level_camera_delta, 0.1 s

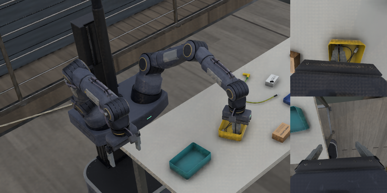R -198 1169 1175, 0 100 0, -78 0 -63, 110. L 252 1306 1401, 0 100 0, -89 0 45, 3. Camera 1329, -6 61 79, 99 11 0

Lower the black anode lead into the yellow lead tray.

R500500500500500500500 L500500500500500500513
